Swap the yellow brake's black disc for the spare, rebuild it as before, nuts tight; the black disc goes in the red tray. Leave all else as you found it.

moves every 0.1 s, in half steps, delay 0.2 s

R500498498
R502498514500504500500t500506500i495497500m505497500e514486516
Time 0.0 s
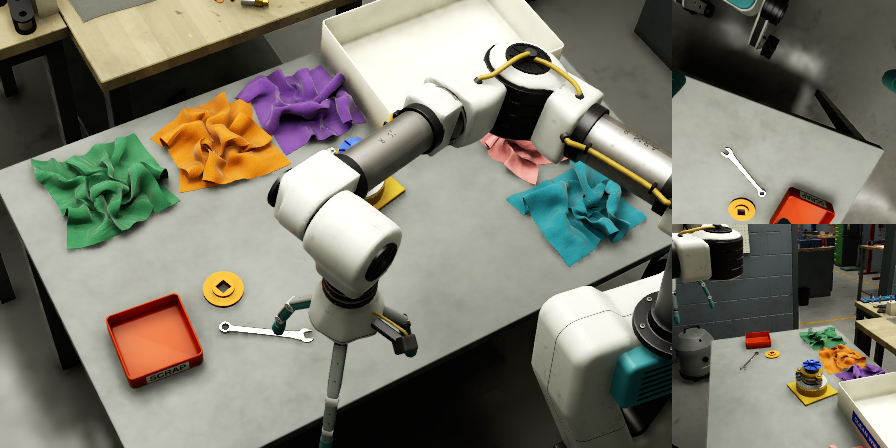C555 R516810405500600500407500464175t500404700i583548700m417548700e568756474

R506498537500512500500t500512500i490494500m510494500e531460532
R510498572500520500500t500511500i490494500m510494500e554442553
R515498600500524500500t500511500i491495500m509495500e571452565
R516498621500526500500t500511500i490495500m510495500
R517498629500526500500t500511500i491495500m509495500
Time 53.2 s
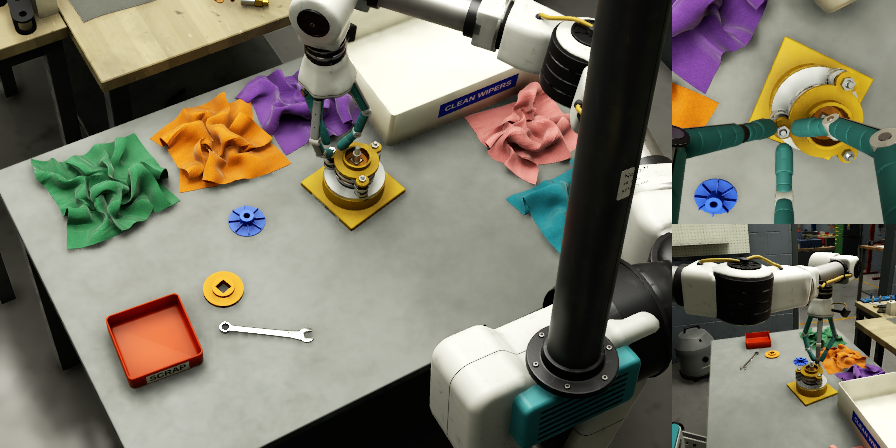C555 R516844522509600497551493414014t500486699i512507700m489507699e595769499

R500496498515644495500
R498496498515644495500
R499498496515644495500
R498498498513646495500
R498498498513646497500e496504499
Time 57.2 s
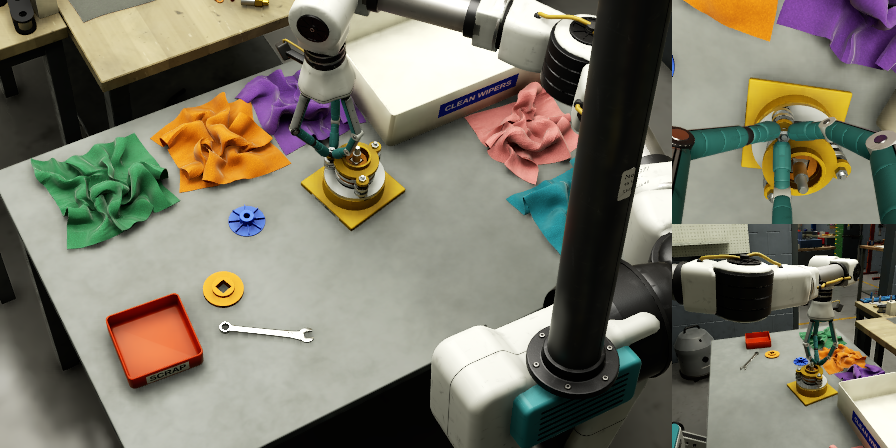C555 R516846522510600498588493546007t500490699i507506699m491503699e595767499

R501500496487354503500
R501500496487354503500
R501500496485354503500m509496497
R498500498485356503500
R498500498485356503500
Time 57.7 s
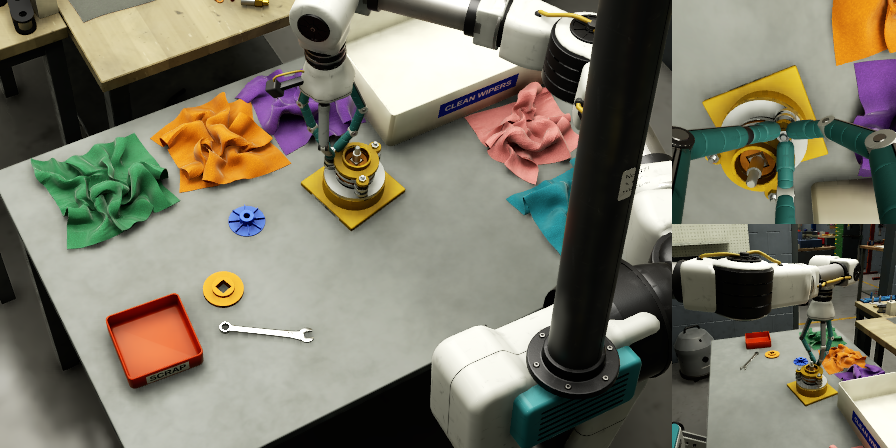C555 R516846522509600498505502600007t500490699i508504699m492506699e595766499

R499500496487362503500
R501500496489400502500
R501500496494444501500t500504498i495496498m505497497
R501498496t500501499i498499499m502499499
R501494496t500499500i501500500m500501500
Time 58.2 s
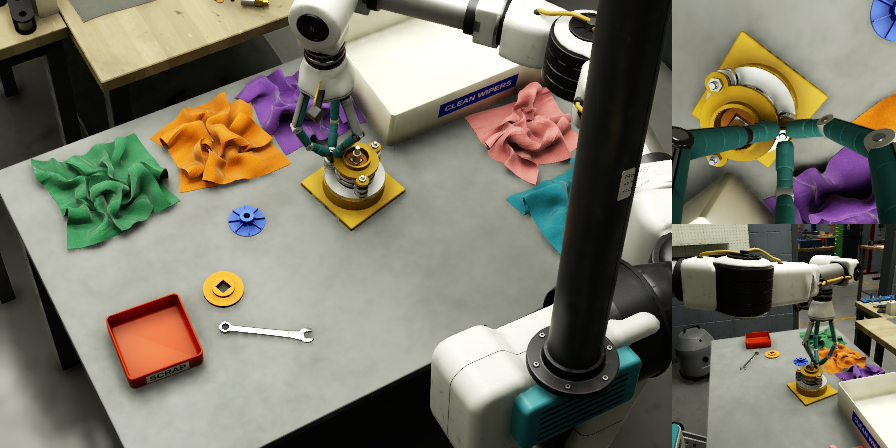C555 R516846522509600497421509561007t500489699i509503699m492505699e594766499

R501488496t500499500i501500500m499501500
R500482498t500498500i501500500m499501500
R498484498i501500500
Rt500500501
Ri502502500m498501500
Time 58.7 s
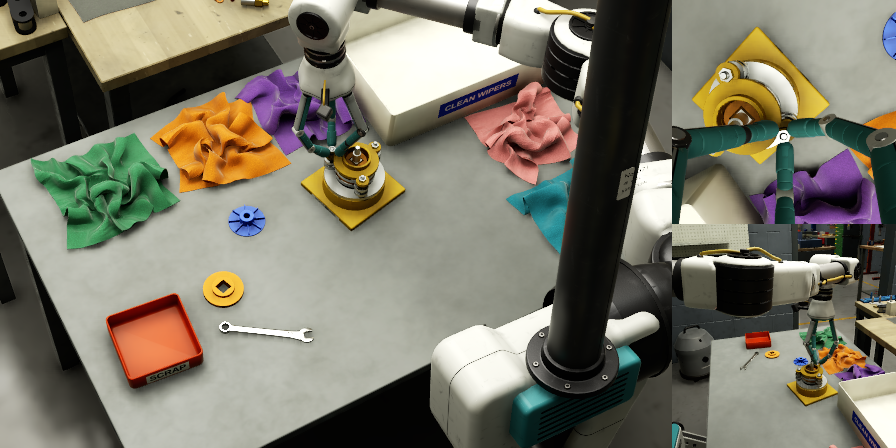C555 R516845522510599497415510553011t500488698i510504699m490506699e595765499

Rt500500501
Rt500499500m498500500
hold
R500498498502524500500
R500498498506568499500i500501500
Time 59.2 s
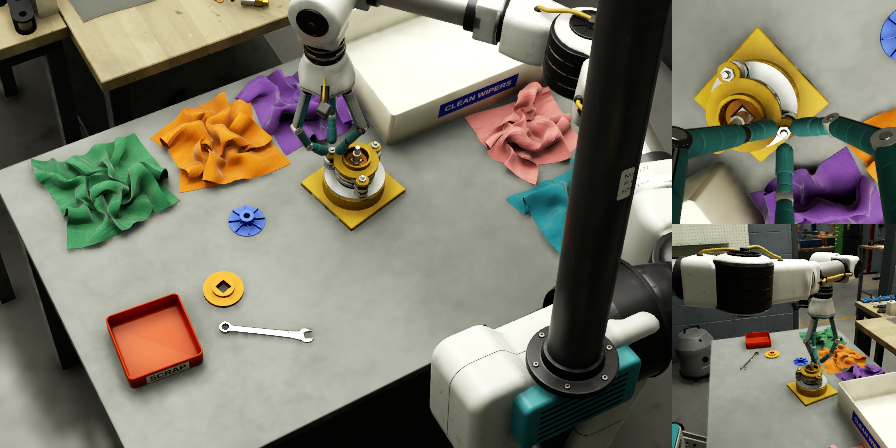C555 R516844522510599497416510553014t500487699i512506699m488507699e594765499

R500498498511610496500
R500498498513632495500
R498498498515642495500
R499498496515644495500
R501498496515644497500
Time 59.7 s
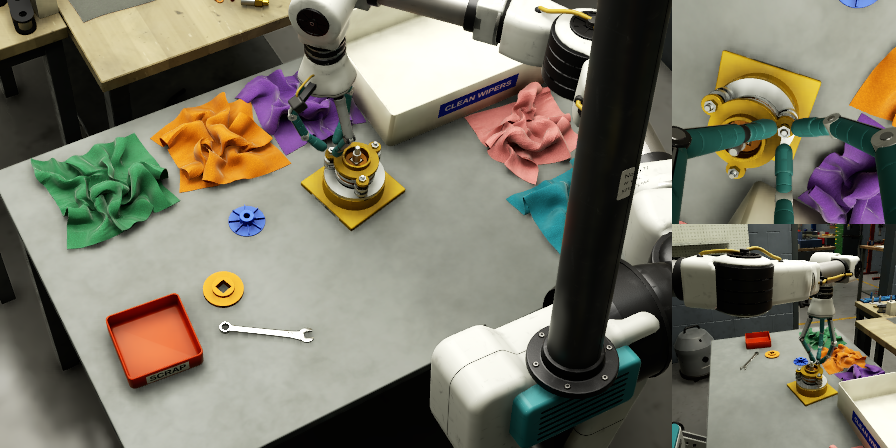C555 R516844522510599497460507591015t500486699i512507699m488507699e595765499

R501498496515644497500
R500496498513644497500
R498496498513646495500
R498496498513646495500
R500498498515646495500
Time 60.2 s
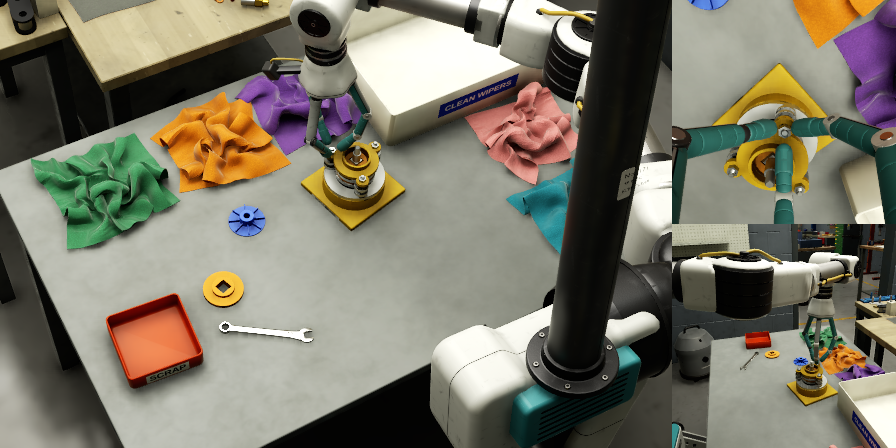C555 R516844522509600497558497581015t500486699i512507699m488507699e595766499

R500498498515644495500
R500498498515644495500
R498498498513644495500
R498498498515646495500
R498498498515646495500
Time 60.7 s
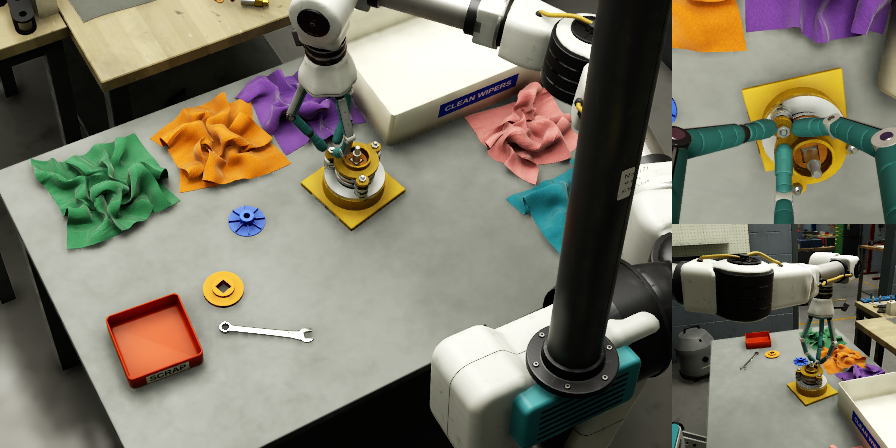C555 R516844522510600497599490491015t500486699i512507699m488507699e595767499

R500498498515644495500
R501498496513644497500
R501496496513644497500
R500496498515646495500
R498496498515646495500
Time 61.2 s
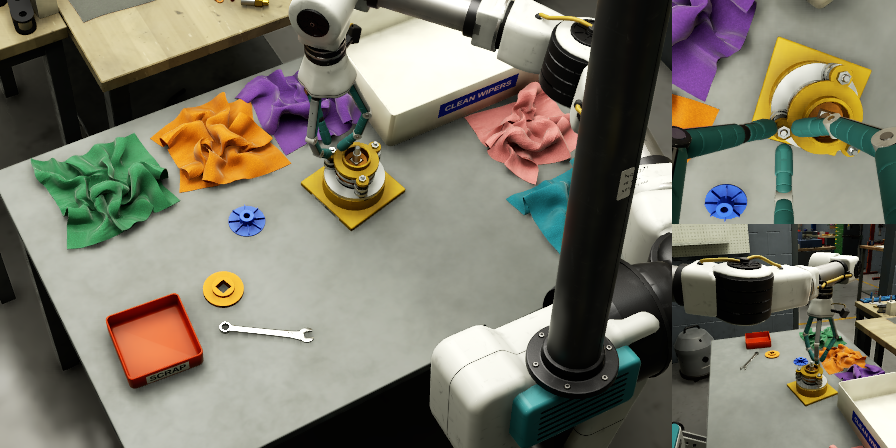C555 R516844522509600497542493410015t500486699i512507699m488507699e595769499

R498498498515646495500e496502499
R498498498513644497500
R498498498513644497500
R500498498513644495500
R500498498513646495500
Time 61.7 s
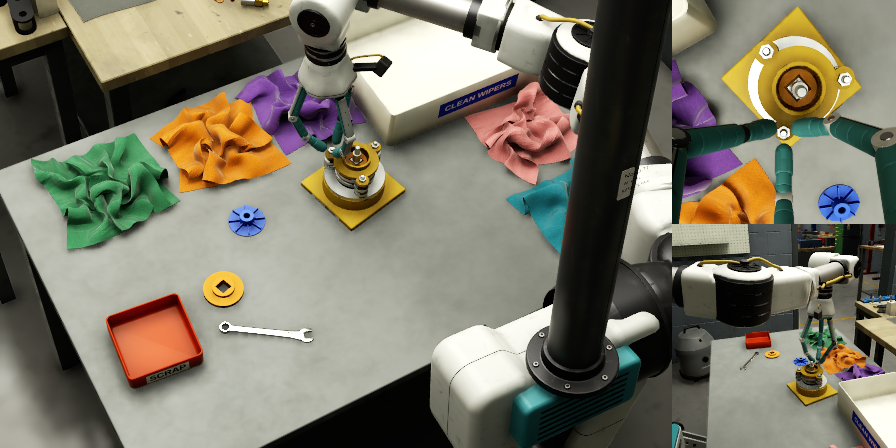C555 R516844522509600497443503418015t500486699i512507699m488507699e595769498

R498498498513646495500
R499498496511620496500
R498498498509576498500
R500496498
R500496498
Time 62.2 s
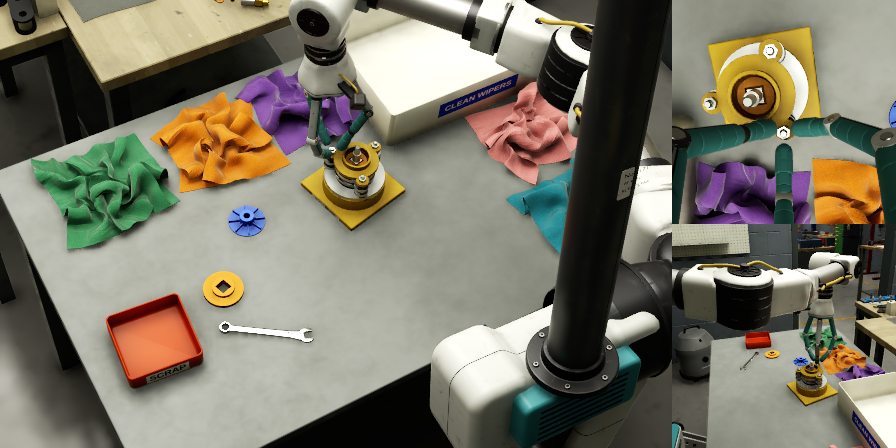C555 R516844522509600497400509500015t500486699i512507699m488507699e595771498

hold
hold
R500506498500500500500
R500514498500502500500t500502500i498499500m502499500
R500514498t500504500i496498500m504498500
R498508498t500504500m504498500
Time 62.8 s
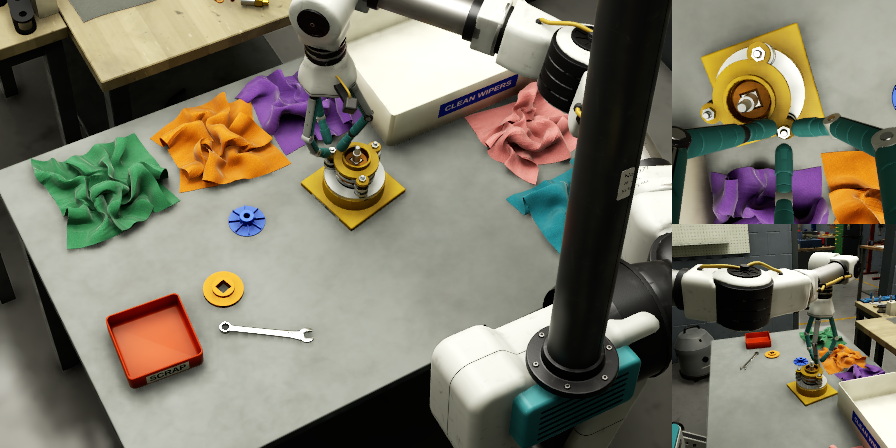C555 R516844522509600497401509510015t500486699i512507699m488507699e595771498

Rt500499500i501500500m504498500
R499500496500492500500t500502499i497498499m503498499
R499500496496454501500t500507498i491495497m508495497
R501500496491410502500t500507498
R500500498489376504500i493495497m508496496
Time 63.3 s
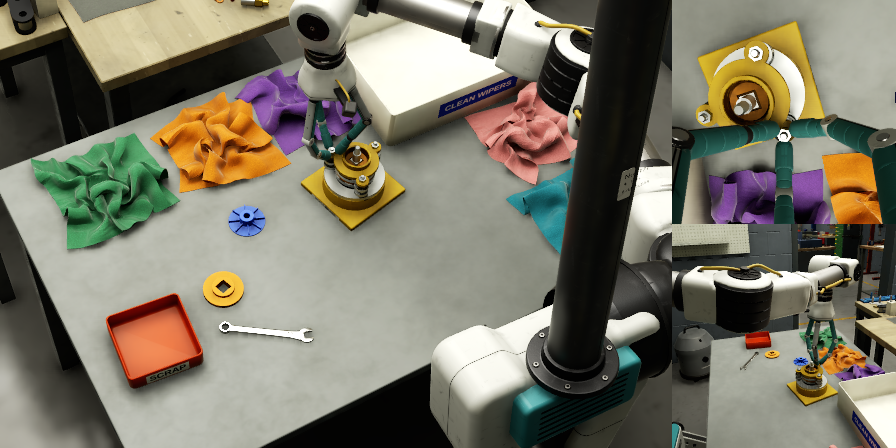C555 R516846522509600497401510510009t500489699i510506699m491505700e595772498

R500500498487362503500m509497496
R500500498487356503500i495495498
R500498498487356503500
R500498498487354503500
R501498496485354503500
